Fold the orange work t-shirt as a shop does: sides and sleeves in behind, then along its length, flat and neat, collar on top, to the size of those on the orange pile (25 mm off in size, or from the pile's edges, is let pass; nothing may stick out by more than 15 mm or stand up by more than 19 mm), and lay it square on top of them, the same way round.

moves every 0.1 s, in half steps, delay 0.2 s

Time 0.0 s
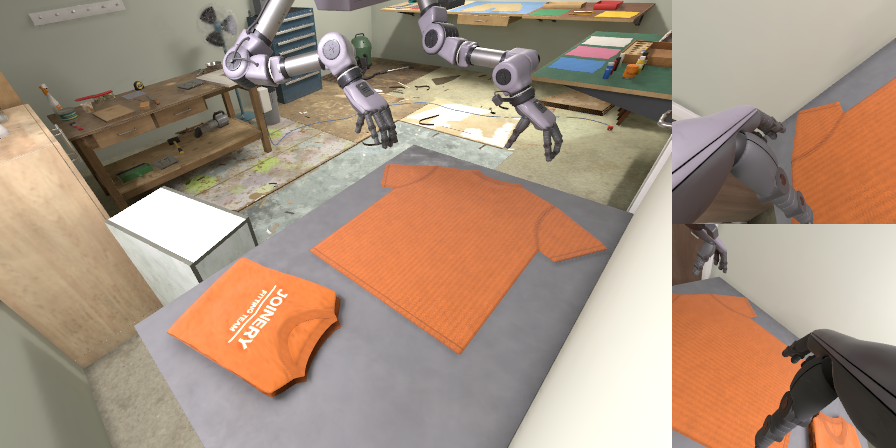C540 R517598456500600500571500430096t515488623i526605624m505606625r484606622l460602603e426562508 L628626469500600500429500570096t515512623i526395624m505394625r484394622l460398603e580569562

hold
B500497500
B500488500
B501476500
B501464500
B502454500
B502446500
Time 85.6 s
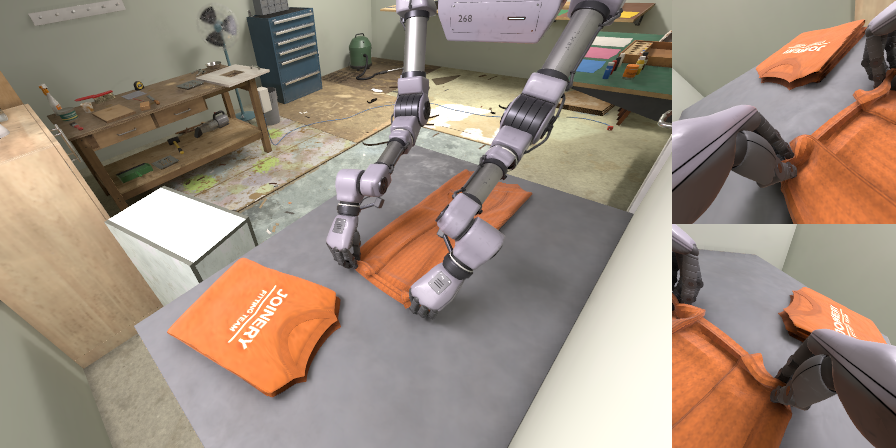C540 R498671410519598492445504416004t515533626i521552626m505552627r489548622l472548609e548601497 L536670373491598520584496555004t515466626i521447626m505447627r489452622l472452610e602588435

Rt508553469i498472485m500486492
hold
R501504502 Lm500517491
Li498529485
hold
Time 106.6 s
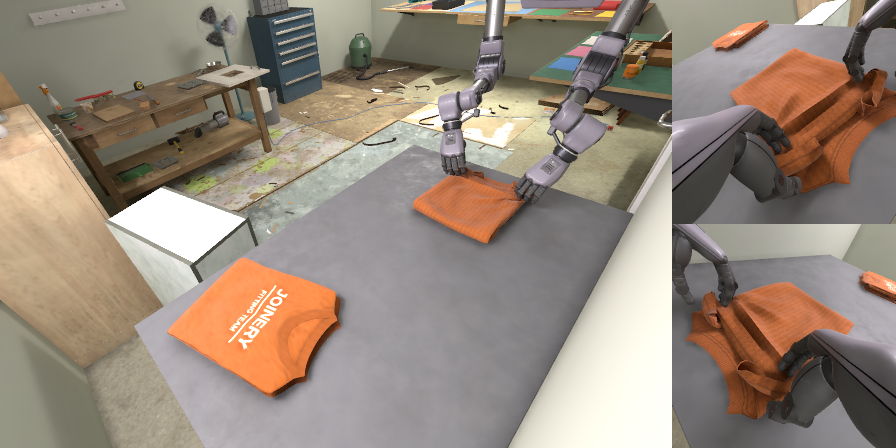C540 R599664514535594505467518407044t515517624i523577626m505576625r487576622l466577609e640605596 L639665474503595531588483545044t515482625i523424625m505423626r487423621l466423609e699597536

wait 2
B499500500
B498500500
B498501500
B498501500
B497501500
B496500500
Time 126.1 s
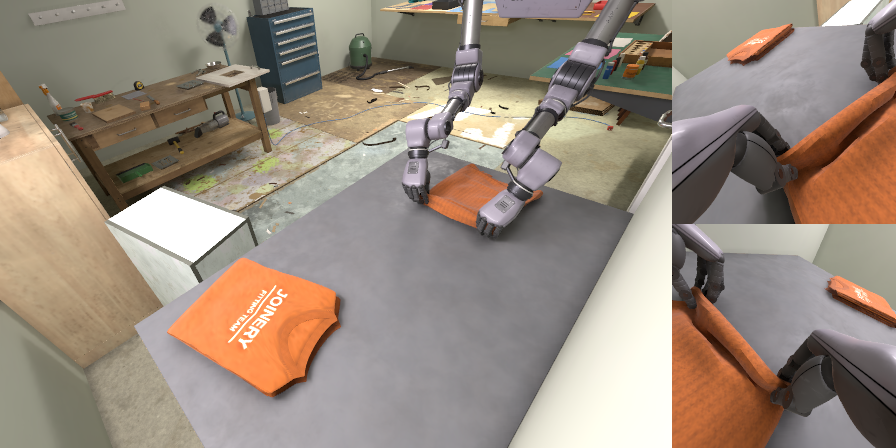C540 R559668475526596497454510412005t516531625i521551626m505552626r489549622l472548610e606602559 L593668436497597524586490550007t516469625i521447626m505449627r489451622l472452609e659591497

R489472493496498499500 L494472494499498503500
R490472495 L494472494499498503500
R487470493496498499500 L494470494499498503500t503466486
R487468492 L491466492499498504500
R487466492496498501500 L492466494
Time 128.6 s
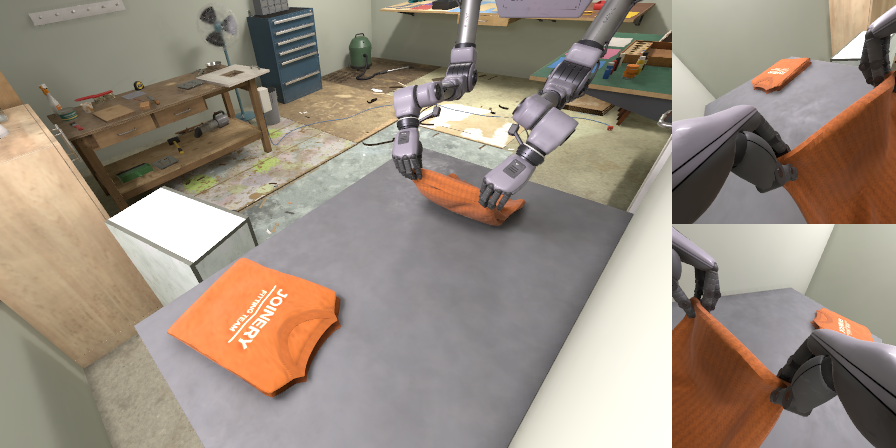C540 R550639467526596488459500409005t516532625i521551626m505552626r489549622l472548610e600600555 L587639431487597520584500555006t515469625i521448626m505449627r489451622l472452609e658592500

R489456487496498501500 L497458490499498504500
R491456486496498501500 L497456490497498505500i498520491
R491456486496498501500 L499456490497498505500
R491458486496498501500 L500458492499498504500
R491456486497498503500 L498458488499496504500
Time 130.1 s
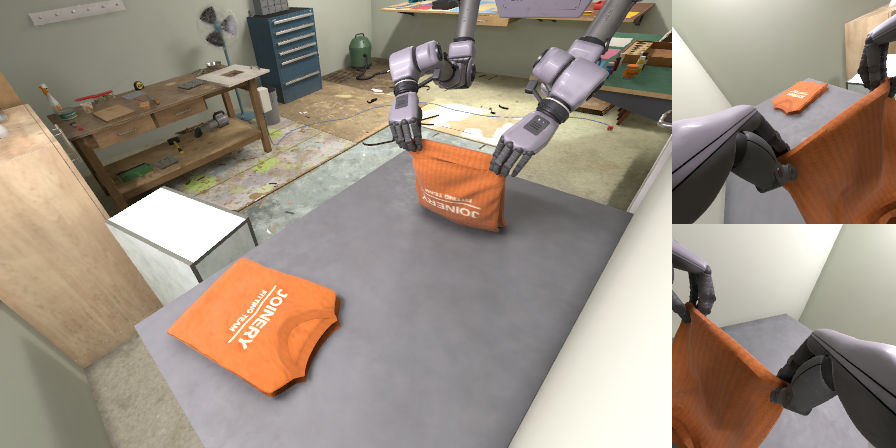C540 R546607455523595479464489408005t516532625i521551626m505552626r489549622l472548610e594592544 L587607423475596515579511561006t515469625i521448626m505449628r489451622l472452609e656588496

R498466486496498501500 L503466489499498504500
R498466486496498501500 L503466489499498504500
R500470485496498501500 L503468491499498503500
R498470488 L503472491499498503500
R498472488498500501500 L503472491499498503500
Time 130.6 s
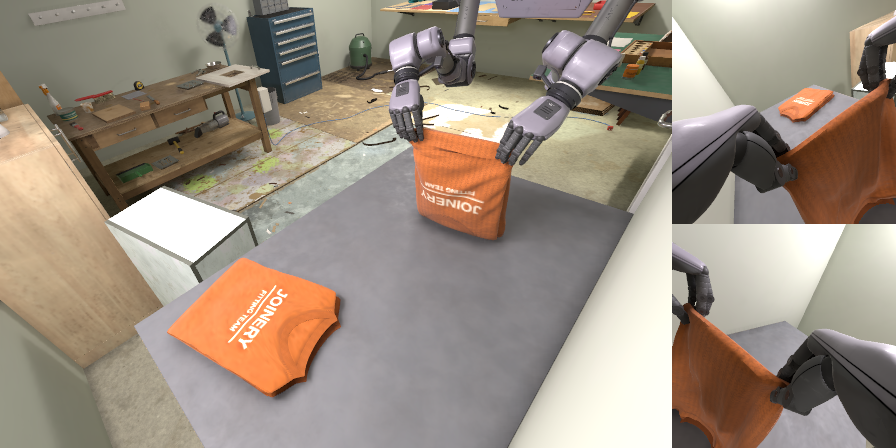C540 R545598451522595477465486407005t516532625i521551626m505552627r489549622l472548610e592588539 L587599420472595513577514562006t515469625i521448626m505449628r489451622l472452609e655587493

R498474488498498501500 L503472491499498503500
R499476490496498501500 L503476491
R500476492 L502478493499498503500
R501480491 L503482495
L501488496
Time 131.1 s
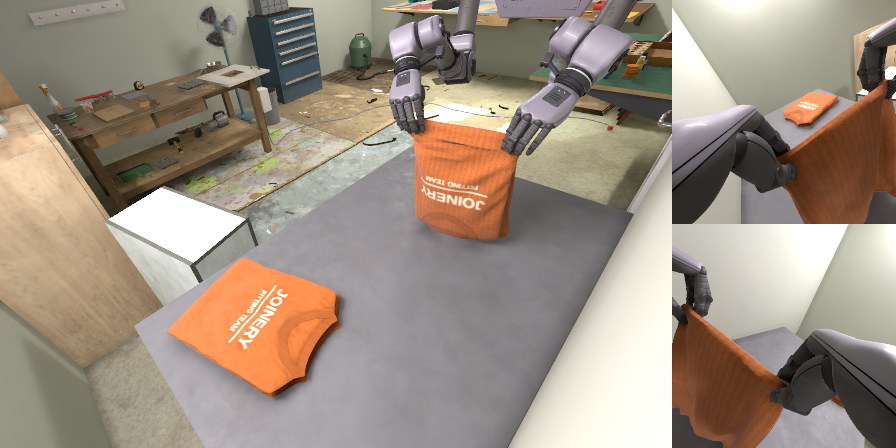C540 R545592449522594475466483407005t516532625i521551626m505552627r489549622l472548610e591585536 L588592418470595511576517563006t515469625i521448626m505449628r489451622l472452609e655585491

R499496498
hold
hold
hold
R498494501 L500494500
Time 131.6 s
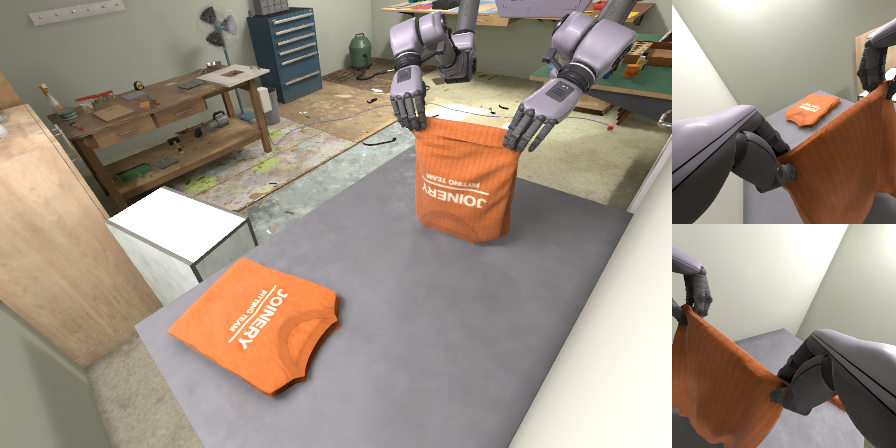C540 R545590448522594475466483407005t516532625i521551626m505552627r489549622l472548610e591584536 L588590417470595511576517563006t515469625i521448626m505449628r489451622l472452609e655585490

R498480501e500482500 L500480500e502482499
R498462501e500464500 L500462500e502464499
R499450498e500454500 L499450498e501454497
R500450500e499456498 L502450499e499456498
R500454500e499458498 L502454499e501458497
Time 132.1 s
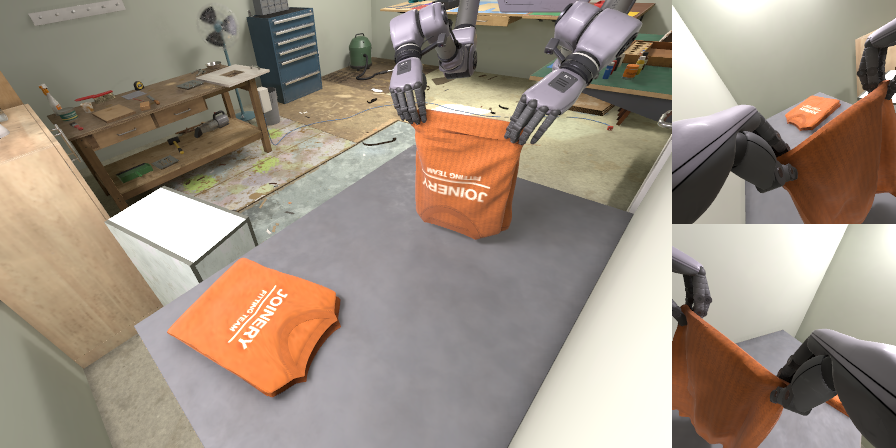C540 R545585448522594475466483407005t516532625i521551626m505552627r489549622l472548610e590581535 L588585417469595511576517563006t515469625i521448626m505449628r489451622l472452609e655581490

R500458500e500460500 L500458500e502460499
R500468500e501464504 L500470500e503462501
Re502474506 L500484500e505474503
R498498501
hold
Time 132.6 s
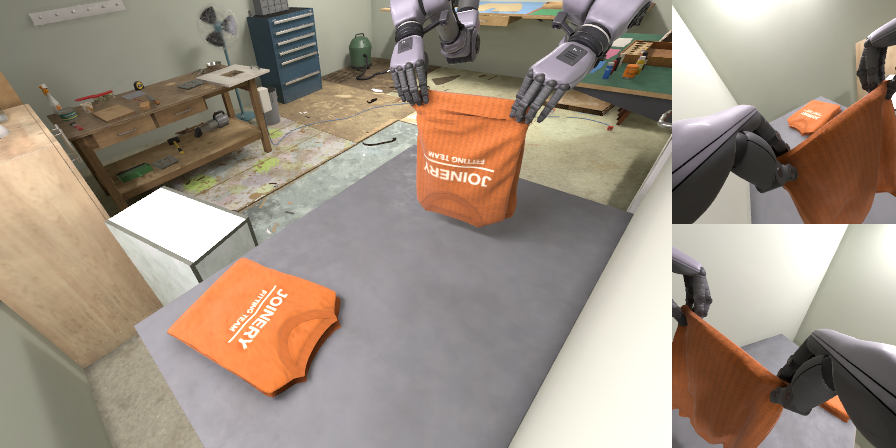C540 R545574448522594475466483407005t516532625i521551626m505552627r489549622l472548610e591568535 L588574417470595511576517563006t515469625i521448626m505449628r489451622l472452609e655568490

hold
hold
hold
hold
hold
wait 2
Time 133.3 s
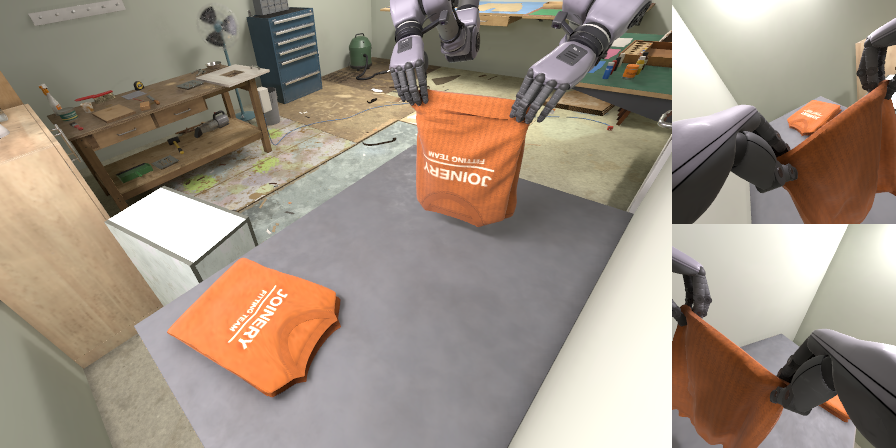C540 R545574448522594475466483407005t516532625i521551626m505552627r489549622l472548610e591568536 L588574417470595511576517563006t515469625i521448626m505449628r489451622l472452609e655568490

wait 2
B500499501
B500495503
B502489507
B503482511
B505476514
B505471517
B507466521
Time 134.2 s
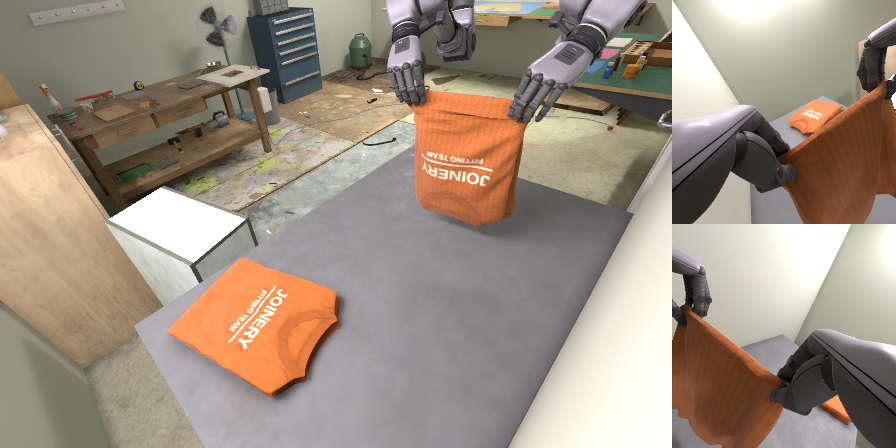C540 R543574447523594476469483406005t516532625i521551626m505552627r489549622l472548610e585568536 L586574418469595510574517565006t515469625i521448626m505449628r489451622l472452609e651568493

B508461524
R498498501 B509456527
B509452529
B511447533
B512444535
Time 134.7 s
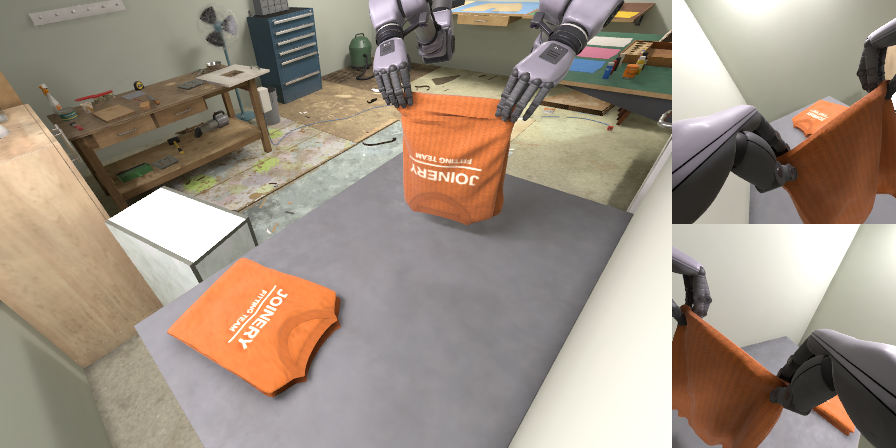C540 R534574445525594478478483404005t516532625i521551626m505552627r489548622l472548610e568568538 L580574420469595507567517572006t515469625i521448626m505449628r489451622l472452609e638568501

B513440537
B513435539
B514433540
B514433541
Rr500499500 B515430544
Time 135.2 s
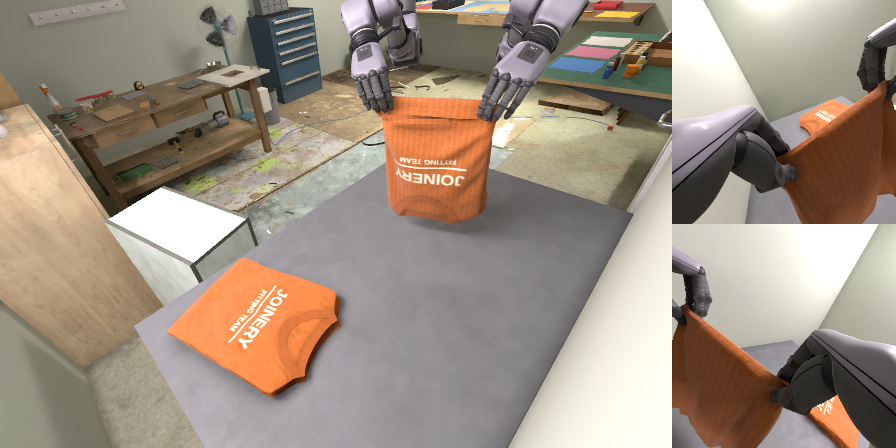C540 R521574441527594482491483402004t517532625i521551626m505551626r489548622l472548610e543568538 L570574423468595503557517580006t514469625i521448626m505449628r489451622l472452609e616568510

B516428545
B516427545
B516426545
B516425546
B516426545
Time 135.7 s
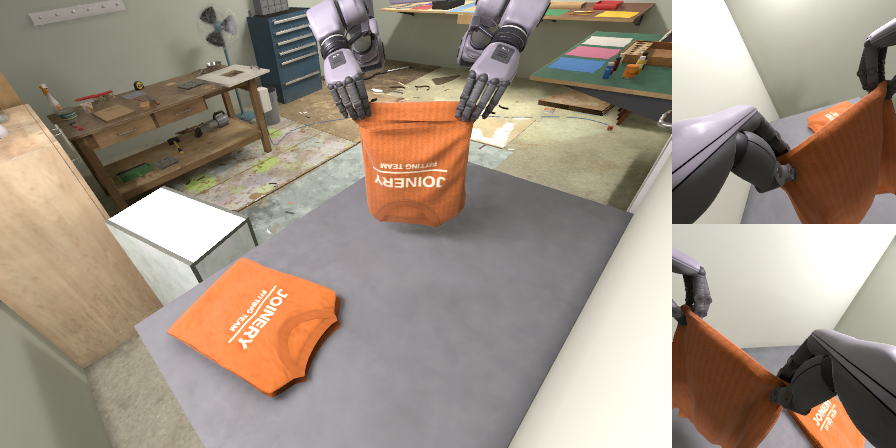C540 R509574434530594486506483402004t517532625i521551626m505551626r489548622l472548610e519568534 L560574423468595498544517588006t514469625i521448626m505448628r489451623l472452609e596568516

B516427545
B516429544
B515431543
B515432542
B514433540
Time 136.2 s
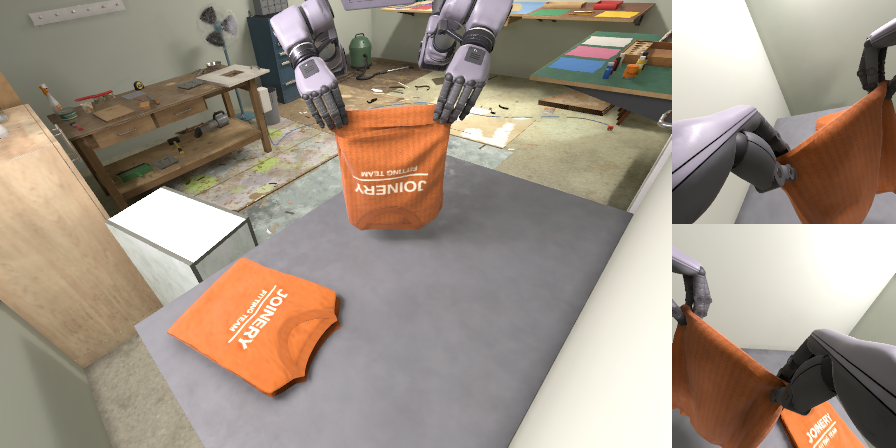C540 R496574425532594491522483404004t517532625i521551626m505551626r489548622l472548610e489568524 L548574422469595492529517594006t513469625i521448626m505448628r489451623l472452609e568568520

B513436539
B513439537
Ri498481491 B512445534
B510449531
B509453529
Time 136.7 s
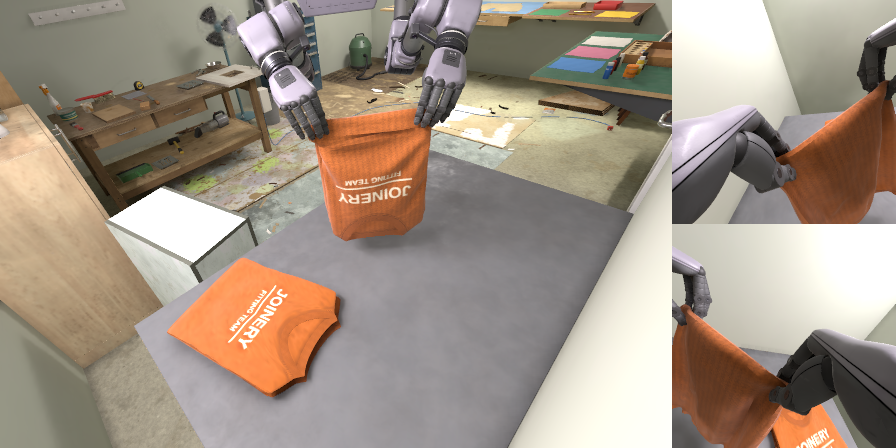C540 R485574414533594496537483409004t518532625i521551626m505551626r489547622l472548610e460568509 L537574419470595488514517597006t513469625i521448626m505448628r489450623l472452609e539568519

B509456527
B508462523
B506468520
B505472517
B504478513
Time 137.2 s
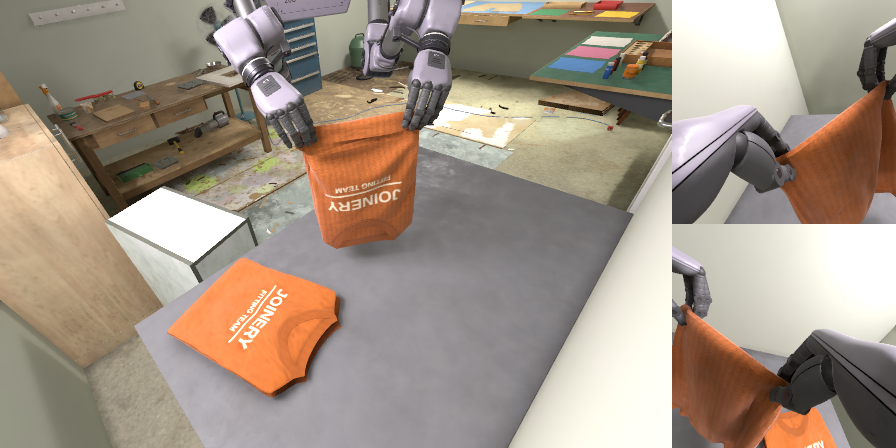C540 R480574407533594499545483412004t518532625i521552626m505551626r489547622l472548610e448568501 L532574417471595485506517598006t513469625i521448626m505448628r489450623l472452609e525568517

B503483510
B502490507
B501495504
B501497502
B501494504
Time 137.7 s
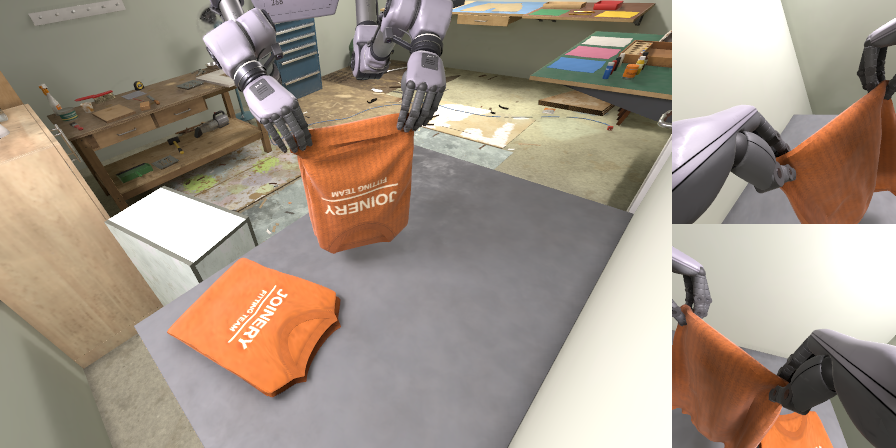C540 R478574404533594500548483414004t518532625i521552626m505551626r489547622l472548610e441568496 L529574416472595484501517599006t513469625i521448626m505448628r489450623l472452609e518568515

B502487507
B503481511
B505475515
B506470518
B507465521
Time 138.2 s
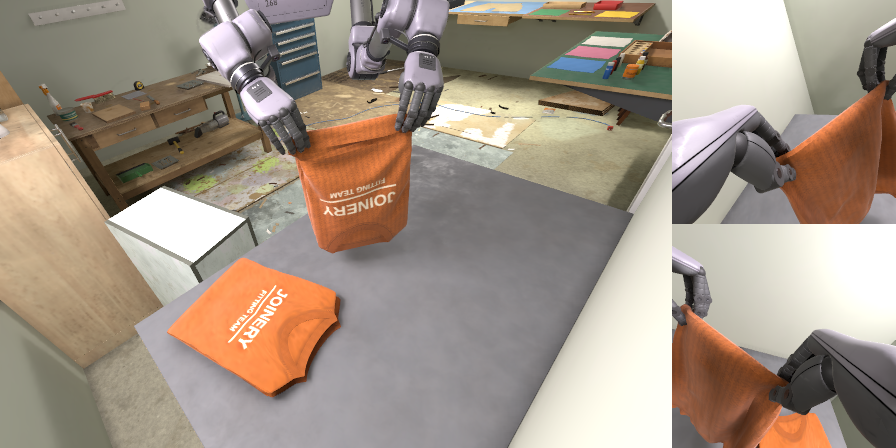C540 R477574401533594501551483416004t518532625i521552626m505551626r489547622l472548610e437568492 L527574415473595483498517599006t513469625i521448626m505448628r489450623l472452609e512568513

B508460525
B509455528
B510450531
B511447532
B512442536
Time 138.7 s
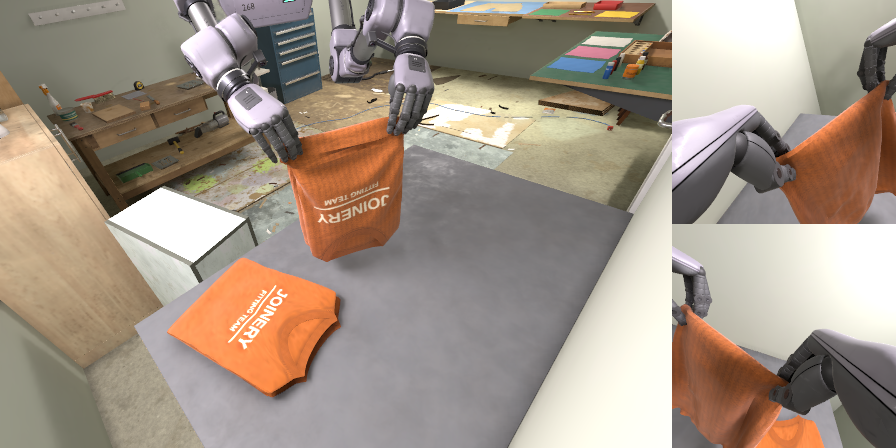C540 R472574393533594504558483421004t518532625i521552626m505551626r489547622l472548610e424568480 L521574412474595480489517598006t513469625i521448626m505448628r489450623l472452609e498568508

B513439537
B513437539
B514434541
B515430543
B515430543
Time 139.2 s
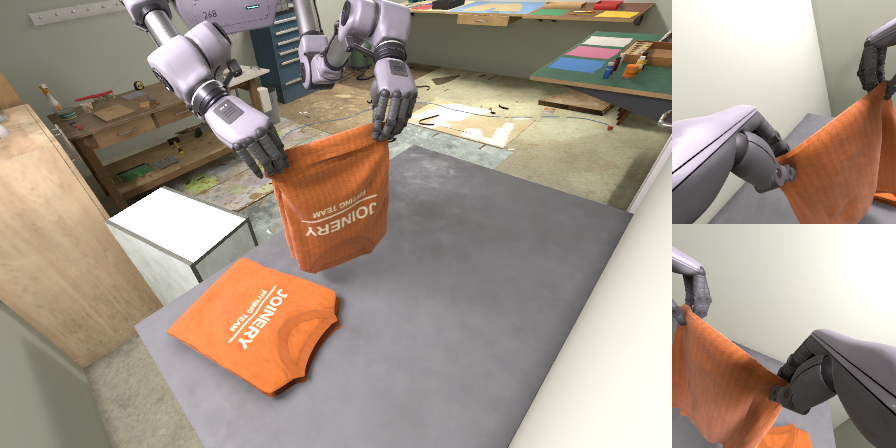C540 R468574381532594509569483430004t518532625i521552626m505551626r489547622l472548610e408568459 L514574406477595477475517595006t512469625i521448626m505448628r489450623l472452609e476568498

B516428545
B516426546
L499498498 B516426545
B516426545
B516426546
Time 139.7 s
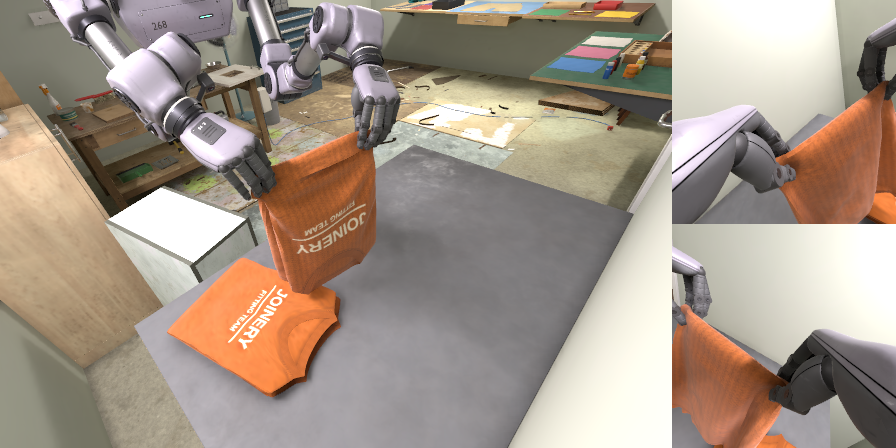C540 R464574367530594514579483441004t518532625i521552626m505551626r489547622l472548610e395568439 L506574399481595474462517591006t512469625i521448626m505448628r489450623l472452609e458568486

B516427546
B516428545
B515429544
Lr500506497 B514432541
B514434540
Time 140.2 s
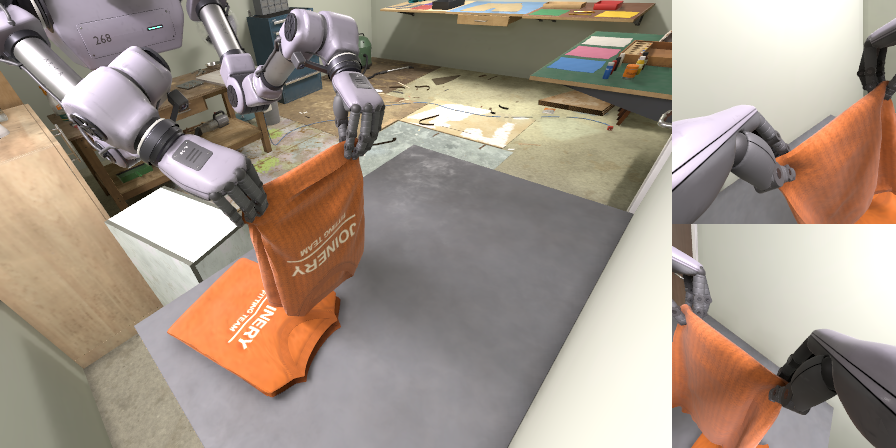C540 R464574349527594519588483456004t519532625i521552626m505551626r489547622l472548610e382568405 L499574388486595471446517582006t512469625i521448626m505448628r489450623l472452609e434568464

B513437539
B512442536
B512445534
B511449531
B510453529
